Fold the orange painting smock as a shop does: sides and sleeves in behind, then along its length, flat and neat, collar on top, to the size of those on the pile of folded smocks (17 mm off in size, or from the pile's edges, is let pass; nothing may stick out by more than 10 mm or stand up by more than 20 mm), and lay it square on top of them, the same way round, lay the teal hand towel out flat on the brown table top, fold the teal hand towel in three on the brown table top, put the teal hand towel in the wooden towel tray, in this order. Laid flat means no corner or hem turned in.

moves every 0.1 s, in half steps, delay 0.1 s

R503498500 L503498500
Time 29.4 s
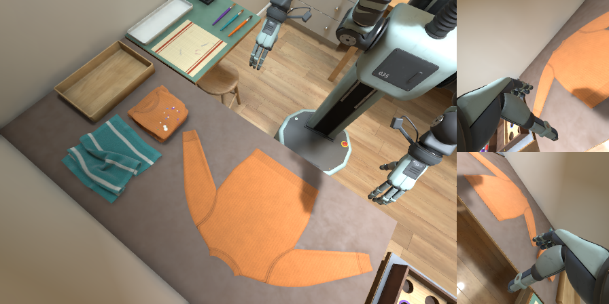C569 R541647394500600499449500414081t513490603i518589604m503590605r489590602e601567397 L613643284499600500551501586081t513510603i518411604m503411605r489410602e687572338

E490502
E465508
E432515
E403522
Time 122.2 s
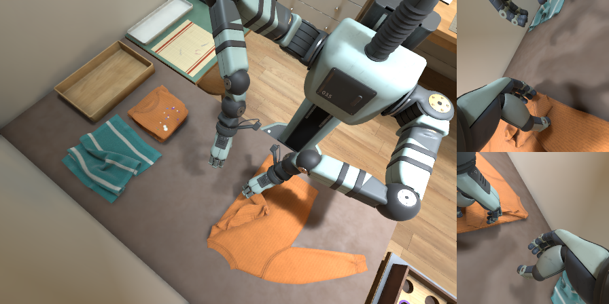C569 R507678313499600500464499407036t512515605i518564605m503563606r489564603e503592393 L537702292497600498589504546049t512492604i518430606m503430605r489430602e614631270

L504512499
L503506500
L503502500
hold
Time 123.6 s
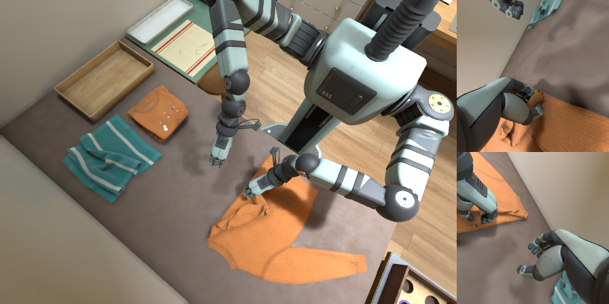C569 R507678313499600500464499407036t512515605i518564605m503563606r489564603e503592393 L537705292497600498589504546012t514467600i518444603m503440604r489439602e614633270

Lt499505502m500501501r500504500
Lt500502501i500501500m500502500r500503500
Lt500499500i500502500m500502500r500503500
Lt500497500i500503500m500502500
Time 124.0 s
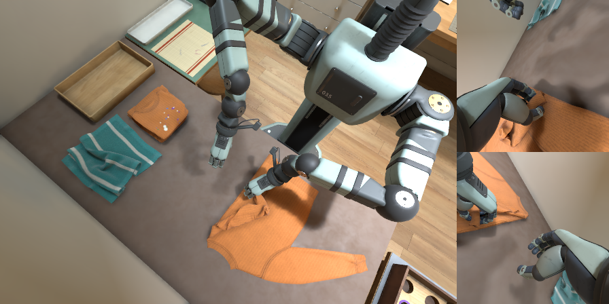C569 R507678313499600500464499407036t512515605i518564605m503563606r489564603e503592393 L537705292497600498589504546013t513471602i518446604m503444604r489447602e614633270

Lt501491497i500506499m500504499r500502500
Lt501488496i500508498m500505499
Lt501489496i500507498m500505499r500502500
Lt501491497i500506498r500502500
Lm500503500r500503500
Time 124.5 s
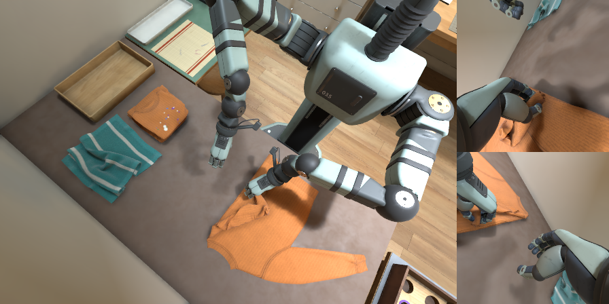C569 R507678313499600500464499407036t512515605i518564605m503563606r489564603e503592393 L537705292497600498589504546003t514465601i518449604m503448604r489448602e614633270

Li499507498m500503499
Lt501490496m500504499r500502500
Li499508498r500502500
hold
Lm500504499
Lt501489496i500509497r500501500
hold
Lr500502500
Lt501488495i500510497m501504499
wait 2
Lt501487495m500505499r500501499
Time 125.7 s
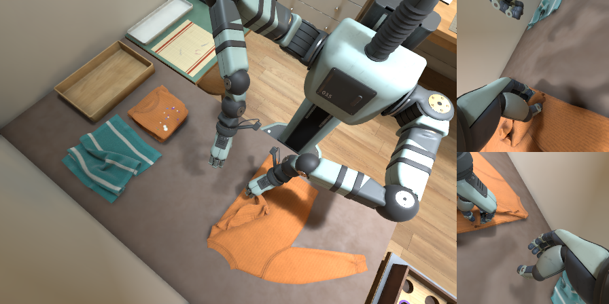C569 R507678313499600500464499407036t512515605i518564605m503563606r489564603e503592393 L537705292497600498589504546002t514465602i518450605m504451605r489453603e614633270

L503498500m500505498
L504492501500502500500
L507486501500508500500i499511496m500505498r500502500
L510480501500512500500
L514476503500516500500t501486494
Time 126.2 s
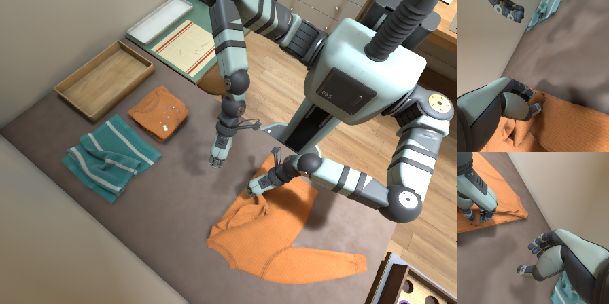C569 R507678313499600500464499407036t512515605i518564605m503563606r489564603e503592393 L538703292497600498590503543002t514465603i518450605m504451605r489454602e615632269

L516476504501520501500
L518480507500524500500e531498483
L520482509500526500500
L521484510500526500500
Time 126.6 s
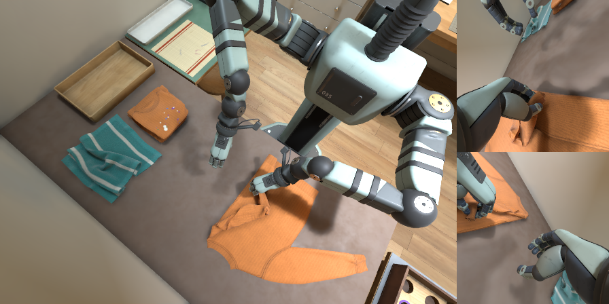C569 R507678313499600500464499407036t512515605i518564605m503563606r489564603e503593393 L541699293497600499596503528002t514465603i517450605m504451605r489455602e621630266

L521484510500526500500
L521488510500528500500
L521492510501528501500
L523494511501526501500
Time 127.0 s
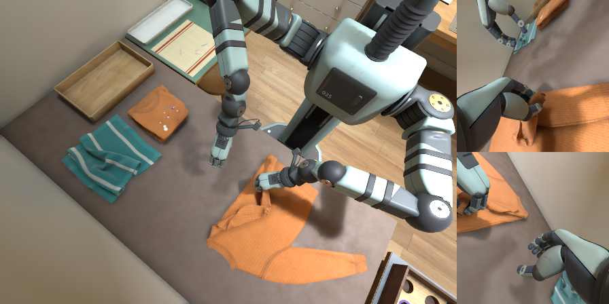C569 R507678313499600500464499407036t512515605i518564605m503563606r489564603e503593393 L545696295496600500600504507002t514465603i517450605m504451605r489455602e628628264

L523498511500526500500
L521500513500528500500
L520504511500528500500m500505498
L518508513500526500500
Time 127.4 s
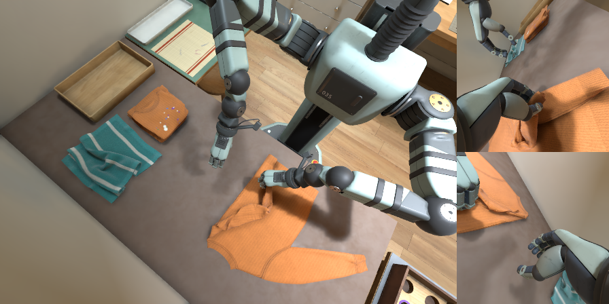C569 R507678313499600500464499407036t512515605i518564605m503563606r489564603e503593393 L550696297496600501599504487001t515465603i517450605m504451605r489455602e634628262

L520510514500526500500
L520512517500526500500e513516496
L520516517500526500500
L517518517500522500500
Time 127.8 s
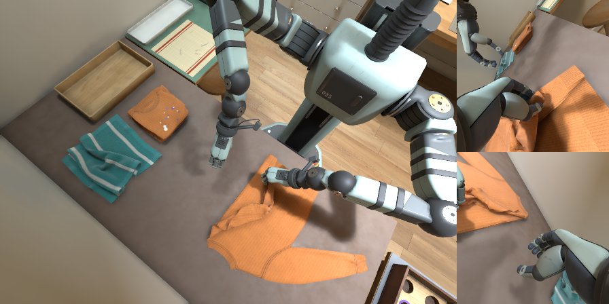C569 R507678313499600500464499407036t512515605i518564605m503563606r489564603e503593393 L554699300497600501594504467001t515464603i517450605m503452605r489455602e637630261

L514518517500516500500
L511516514500510500500
L507512510500506500500
L506508506500504500500
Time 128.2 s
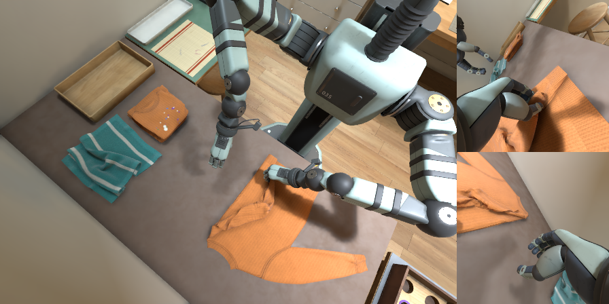C569 R507678313499600500464499407036t512515605i518564605m503563606r489564603e503593393 L556703303497600501590504457001t515464603i517450605m503452605r489455602e638632261

hold
hold
hold
L503496503500502500500
L507494504500504500500
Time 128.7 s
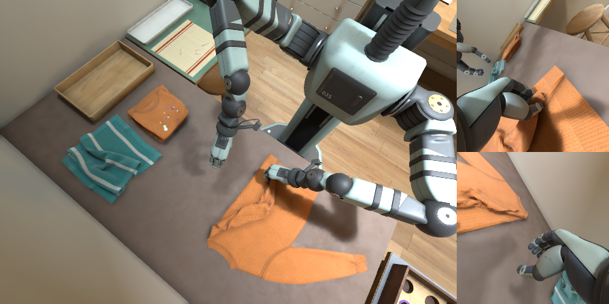C569 R507678313499600500464499407036t512515605i518564605m503563606r489564603e503593393 L556703304497600502590504456001t515464603i517450605m503452605r489455602e638633261

L513492507500508500500
L517492511499510501500
L520494514499510501500
L520498514500508500500
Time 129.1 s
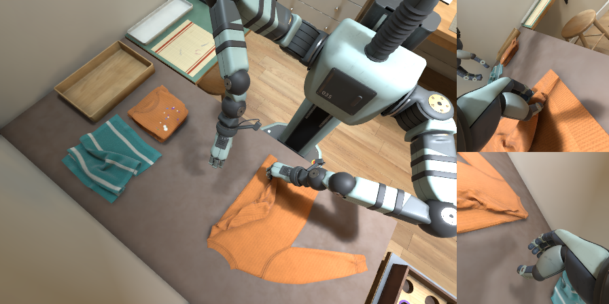C569 R507678313499600500464499407036t512515605i518564605m503563606r489564603e503593393 L559702306496600501587504450001t515464603i517450605m503452605r489455602e639632261

L518502513500506500500
L516506513500504500500
L513506510
L510504507500502500500
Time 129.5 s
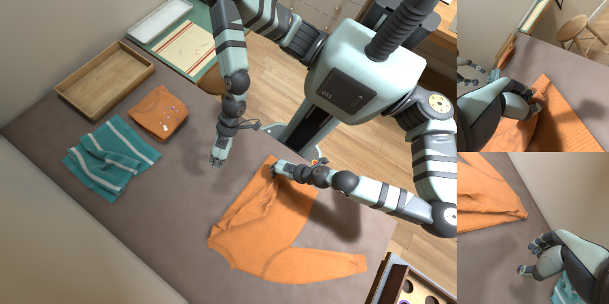C569 R507678313499600500464499407036t512515605i518564605m503563606r489564603e503593393 L562703308497600502585504447001t515464603i517450605m503452605r489455602e641632261

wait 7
L501500501t500488495i500511497
Lt499495498i500507498m500502499r500498500
Lt498506501i501500500m500497500r500493500
Lt497509502i500498500m500496501r500492500
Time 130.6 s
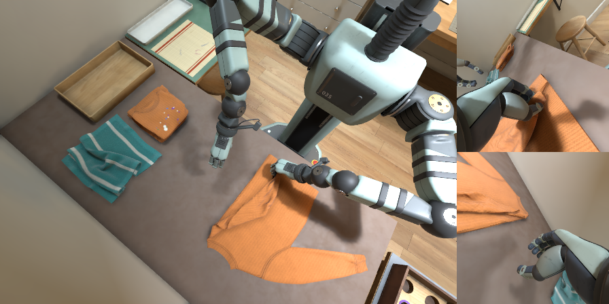C569 R507678313499600500464499407036t512515605i518564605m503563606r489564603e503593393 L563703309497600502584504446002t515465603i517450605m503452605r489454602e641632261

Lt497509501i500497500m500495500
Lt498507501m500497500
Lt500502500m500499500
hold
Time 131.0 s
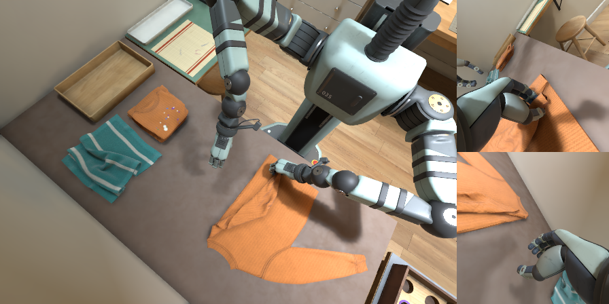C569 R507678313499600500464499407036t512515605i518564605m503563606r489564603e503593393 L563703309497600502584504446015t512475604i517447605m503447605r489447602e641632261

Lt500503500i500497500m500497500r500496500
Lt500503500
hold
hold
L501500501t500503500i500497500m500497500r500497500
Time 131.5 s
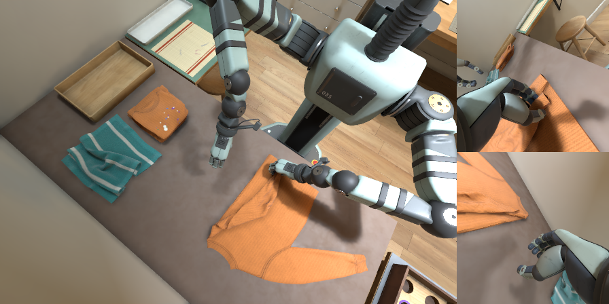C569 R507678313499600500464499407036t512515605i518564605m503563606r489564603e503593393 L563703309497600502584504446020t512477604i517444605m503444605r489443602e641632261

Lt500504500i500496500m500496500r500497500
Lm500497500
hold
Lt500502500i500498500m500498500r500498500
Lt500504500i500496500m500496500r500496500
hold
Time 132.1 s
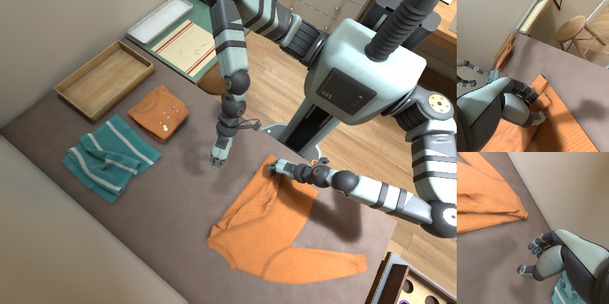C569 R507678313499600500464499407036t512515605i518564605m503563606r489564603e503593393 L563704309497600502584504446028t512481604i517440605m503440605r489440602e641633261

hold
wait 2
Lt501503500i500497500m500497500r500497500
L503500500r500496500
Lt500503500i500497500
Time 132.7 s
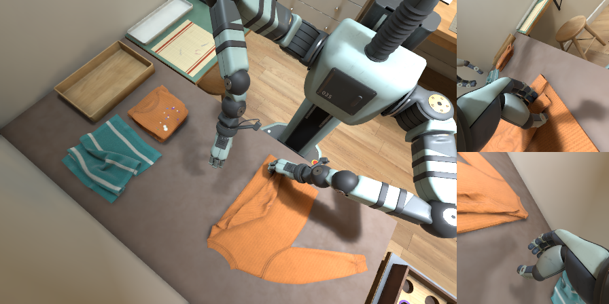C569 R507678313499600500464499407036t512515605i518564605m503563606r489564603e503593393 L563704309497600502584504446038t513486604i518436605m503435605r489435602e641633261

Lt500502500
hold
hold
L501500501
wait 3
L501492501
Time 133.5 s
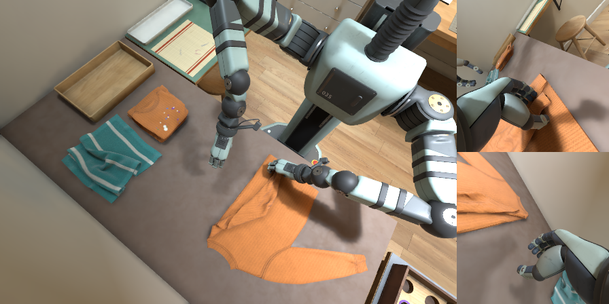C569 R507678313499600500464499407036t512515605i518564605m503563606r489564603e503593393 L563704309497600502584504446042t513488604i518433605m503434605r489433602e641633261

L501484501
L501474499
L500466497r500501500e503486497
L500456492
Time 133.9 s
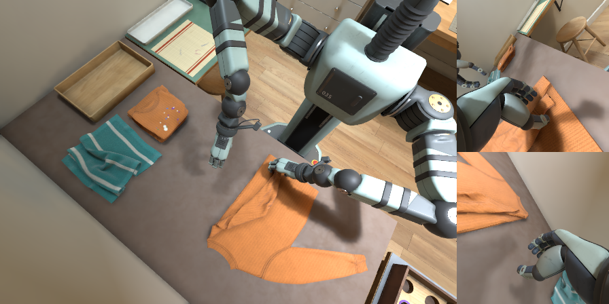C569 R507678313499600500464499407036t512515605i518564605m503563606r489564603e503593393 L563699308497600502584504446042t513488604i518433605m503434605r489433602e641630261

L500450483t500499500i500501500m500501500
L499454467500498500500
L499464453500496500500t500498500i500502500r500501500
L500472443500496500500t500495500i500502500m500501500
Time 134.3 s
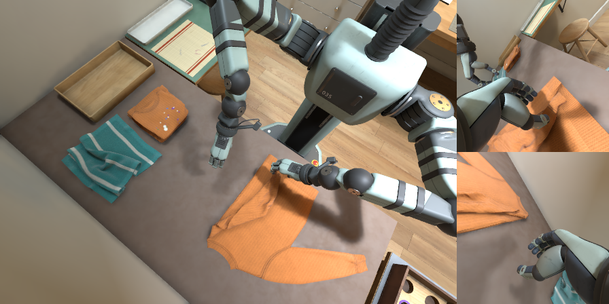C569 R507678313499600500464499407036t512515605i518564605m503563606r489564603e503593393 L562690303497600502585504447040t513487604i518434605m503434605r489434602e644625261

L502478439500496500500t500499500i500501500m500501500r500502500
L503484438t500497500i500502500m500501500
L503488438500496500500t500501500i500501500e514502500
L503492441500496500500
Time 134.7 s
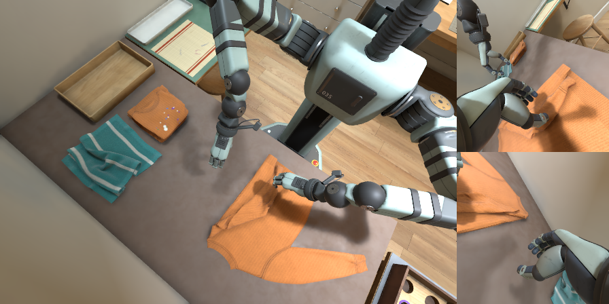C569 R507678313499600500464499407036t512515605i518564605m503563606r489564603e503593393 L562686289496600502586504449036t513485604i518436605m503435605r489435602e649621260

L503494443500496500500t500501500m500501500
L503496452
L502496462500498500500
L503498475500498500500
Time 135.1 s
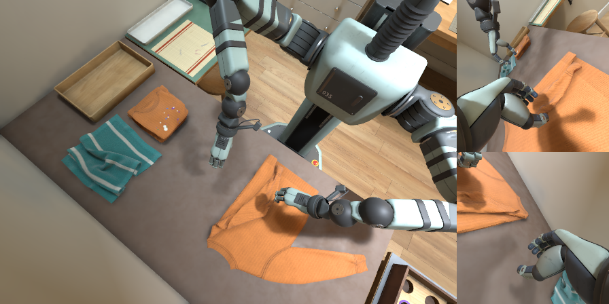C569 R507678313499600500464500407036t512515605i518564605m503563606r489564603e503592393 L563685278497600502587504451036t513485604i517436605m503436605r489435602e651621260

L501500484
L501500493
hold
hold
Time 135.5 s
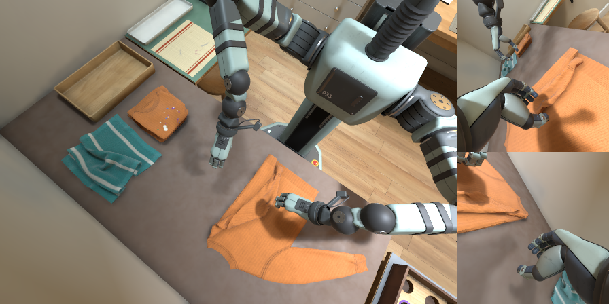C569 R507678313499600500464499407036t512515605i518564605m503563606r489564603e503592393 L563685274497600502588504452036t513485604i517436605m503436605r489435602e651621260

hold
hold
L500498503
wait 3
L497502500
L492504500499502499500
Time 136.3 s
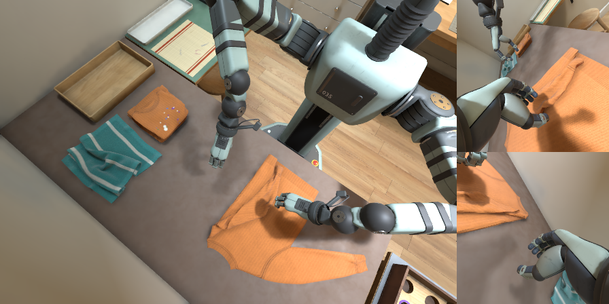C569 R507678313499600500464499407036t512515605i518564605m503563606r489564603e503592393 L562685274497600502588504452036t513485604i517436605m503436605r489435602e651621260

L483508497499506499500
L476512493499508499500
L472520491499510499500
L469526489497512497500
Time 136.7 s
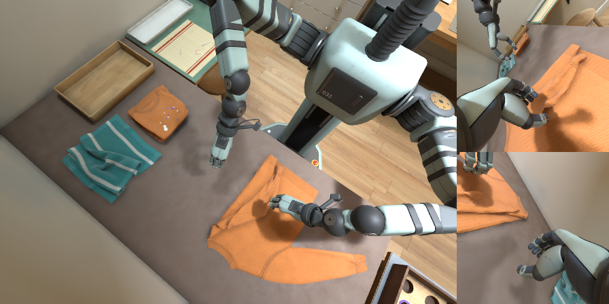C569 R507678313499600500464499407036t512515605i518564605m503563606r489564603e503592393 L558687273498600501585502448036t513485604i517436605m503436605r489435602e646621261

L470534490497512497500
L475540491499510499500
L484544493
L496544496500502500500
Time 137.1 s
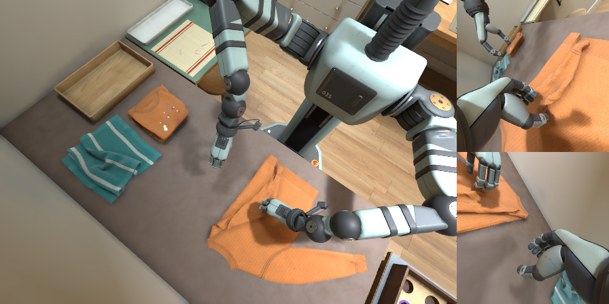C569 R507678313499600500464499407036t512515605i518564605m503563606r489564603e503592393 L552696271500600500581500441036t513485604i517436605m503436605r489435602e635623262

L501538499
L506530500e496526499
L506520500
L504514499
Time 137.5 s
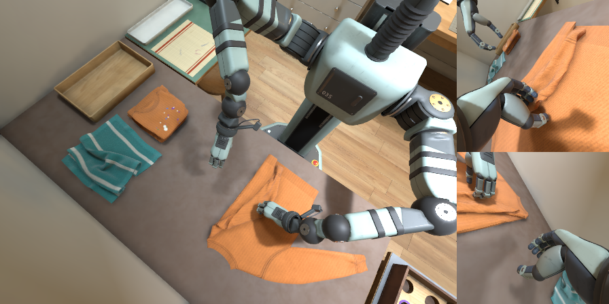C569 R507678313499600500464499407036t512515605i518564605m503563606r489564603e503593393 L552704270500600500581500441036t513485604i517436605m503436605r489435602e633629262

hold
hold
hold
L503492503
L503484503
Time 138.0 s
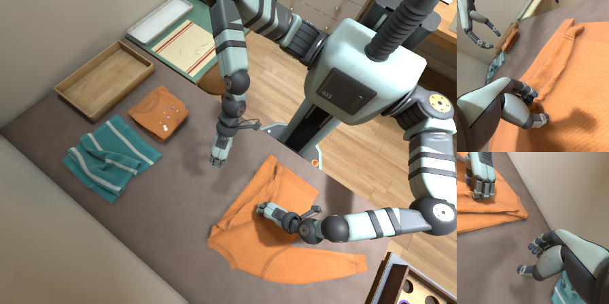C569 R507678313499600500464499407036t512515605i518564605m503563606r489564603e503593393 L552705270500600500581500441036t513485604i517436605m503436605r489435602e633630262

L501474501
L503464500
L504452499
L507448493
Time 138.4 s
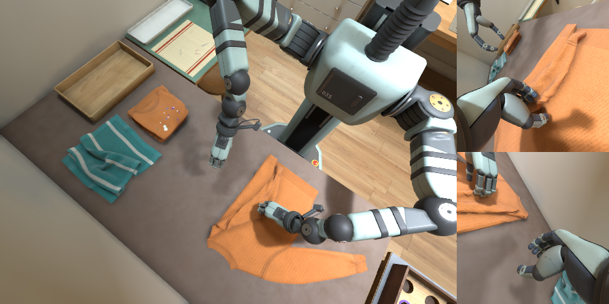C569 R507678313499600500464499407036t512515605i518564605m503563606r489564603e503593393 L552700270500600500581500441036t513485604i517436605m503436605r489435602e634627262

L516452476500498500500
L524460462501496501500
L528468452501496501500
L531478446501496501500
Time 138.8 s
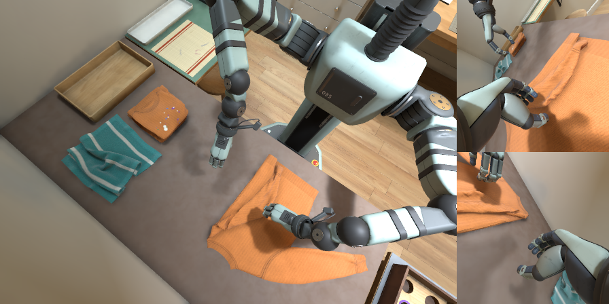C569 R507678313499600500464499407036t512515605i518564605m503563606r489564603e503593393 L556689263499600501582501442036t513485604i517436605m503436605r489435602e639620262

L530484448500494503500
L530490451501494501500
L524492459501496501500
L520496466e503506497
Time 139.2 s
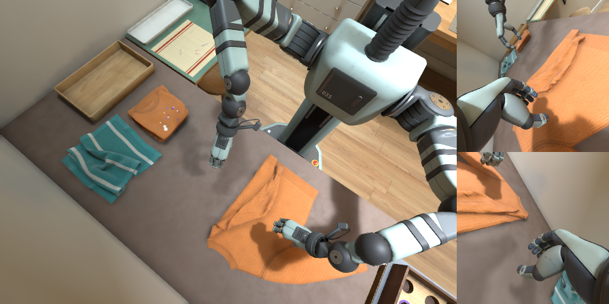C569 R507678313499600500464499407036t512515605i518564605m503563606r489564603e503593393 L562686252498600502584503446036t513485604i517436605m503436605r489435602e643618261

L514498477
L510500487500498500500
L504498496
L503498500
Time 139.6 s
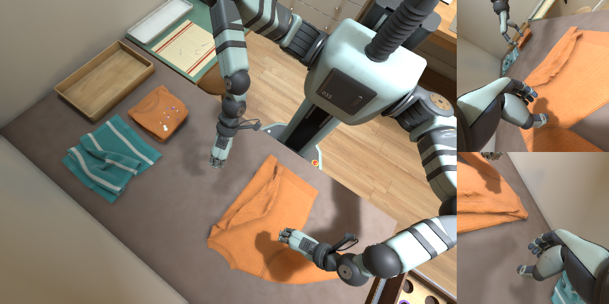C569 R507678313499600500464500407036t512515605i518564605m503563606r489564603e503593394 L564686247497600502585503447036t513485604i517436605m503436605r489435602e643619261

hold
hold
B500504500
B502517500
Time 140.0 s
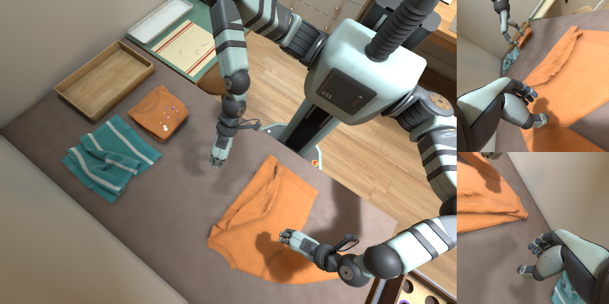C569 R507678313499600500464499407036t512515605i518564605m503563606r489564603e503593394 L564686247498600502585503447036t513485604i517436605m503436605r489435602e643619261

B503532500
B504541500
B504539500
R503498500500500500500 B504529500
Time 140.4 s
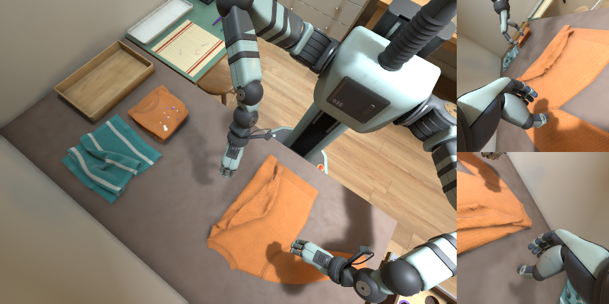C569 R520678301499600500465500407036t512515605i518564605m503563606r489564603e515592382 L577686235497600502585504447036t513485604i517436605m503436605r489435602e655619250

B502513500
hold
hold
hold
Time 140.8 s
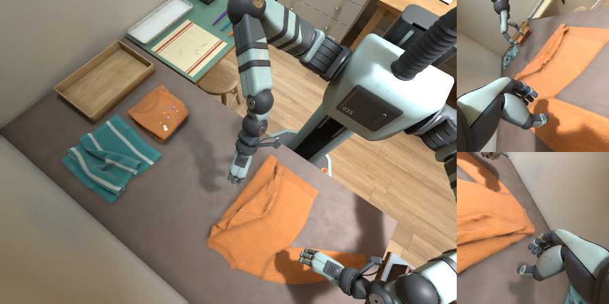C569 R521679299499600500464500407036t512515605i518564605m503563606r489564603e517593381 L578686234498600502585503447036t513485604i517436605m503436605r489435602e657619248

hold
L508502494501500501500
hold
hold
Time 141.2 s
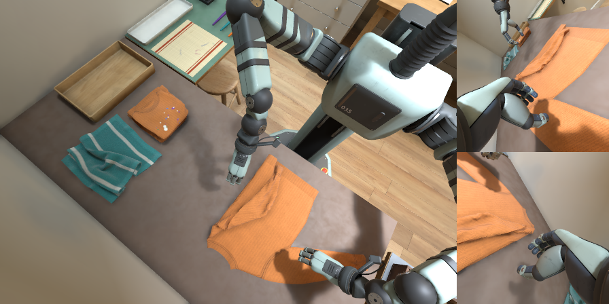C569 R521678299499600500464500407036t512515605i518564605m503563606r489564603e517593380 L578686233497600502585504447036t513485604i517436605m503436605r489435602e657619248

hold
hold
R510498496500496500500 L501498499
R518498490500492500500 L499500496
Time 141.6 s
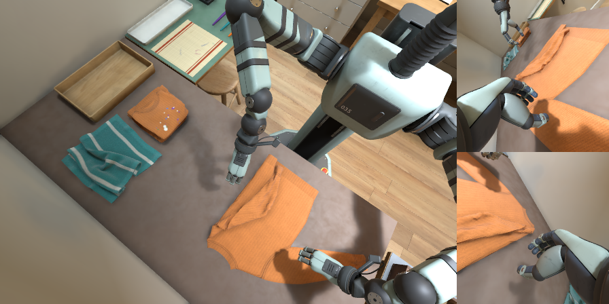C569 R522678299499600500465500406036t512515605i518564605m503563606r489564603e517593380 L578686234497600502584503447036t513485604i517436605m503436605r489435602e657619248

R528500483500488500500 L496500493
R538500476500484500500 L493498490
R551500466500476500500 L490498484499500501500
R562502458499472499500 L490498482
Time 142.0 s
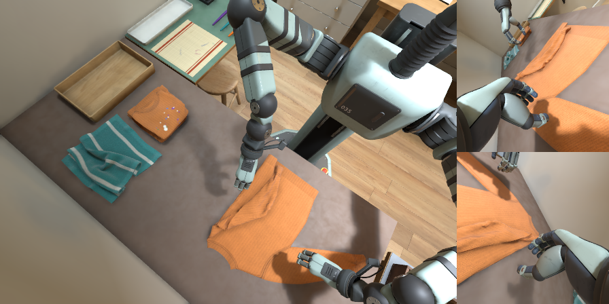C569 R530679293499600500478500402036t512515605i518564605m503563606r489564603e519592374 L576686231497600502584503446036t513485604i517436605m503436605r489435602e653619248

R568502452499470499500 L490500482
R574504449499468499500 L489500480499500501500
R575504448499468499500 L490500482
R574506446500470500500e520512435 L490500484
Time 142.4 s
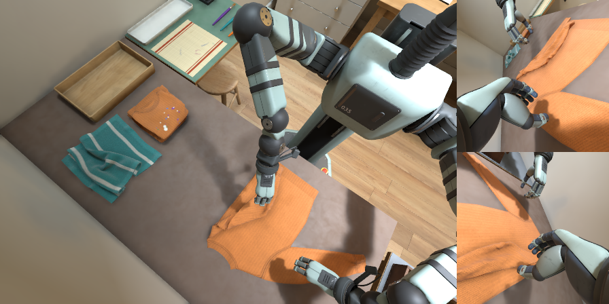C569 R545680281500600499501499400036t512515605i518564605m503563606r489564603e522592361 L574686226496600501584504446036t513485604i517436605m503436605r489435602e648619249

R571506446499472501500 L490500487
R571506446497474500500 L493500490
R572506445499476499500 L494500492
R572506445499476499500 L496502493
